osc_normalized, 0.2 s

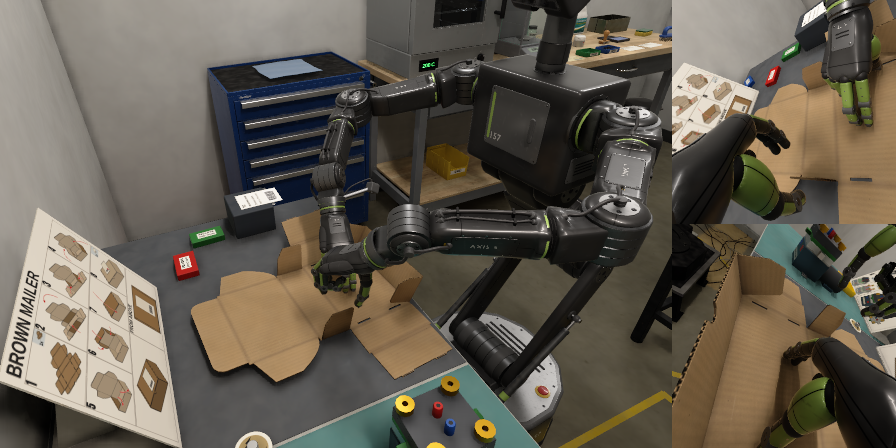R 534 -34 14, 3 5 -100, 32 94 6, 96, tips 15 -17 120, 24 106 124, 6 106 126, -10 40 66, -21 39 59. L 625 127 115, 11 -4 -99, -50 86 -9, 54, tips 15 -14 124, 23 -82 125, 6 -83 125, -10 -40 65, -21 -39 59. Base. Camera 912 670 687, -38 -74 -56, -88 47 -3

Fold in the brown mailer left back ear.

[0.000, 0.000, 0.000, 0.000, 0.000, 0.000, -1.00, 0.000, 0.000, 0.000, 0.000, 0.000, 0.000, 0.000, 0.000, 0.000, 0.000, 0.000, 0.000, 0.000, 0.000, 0.000, 0.028, 0.005, -0.012, 0.060, -0.068, -0.207, -0.03, -0.001, -0.008, 0.001, 0.000, 0.008, 0.000, 0.000, 0.006, 0.004, 0.001, -0.001, 0.009, 0.002, -0.001, 0.008, 0.000, 0.000, 0.000]
